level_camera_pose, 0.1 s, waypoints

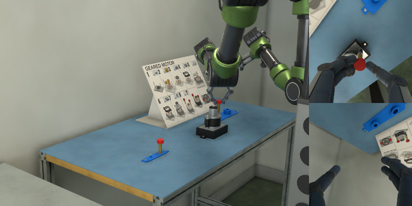R 460 383 2045, -13 68 72, -97 7 -24, 89, tips 0 -54 145, 12 53 147, -12 53 147. L 286 505 1857, -1 100 0, 100 1 4, 20, tips 0 20 144, 12 -17 146, -12 -18 147. Base. Camera 646, 0 27 96, 100 -1 0
R615596761487568572403507476089t500500500i500500500m500500500 L572626714499600500600501504020t500500500i500500500m500500500 B500500500

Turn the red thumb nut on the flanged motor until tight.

R615596761487568572403507476090 L571626715500600500574500567020t500499500i500501500m500501500
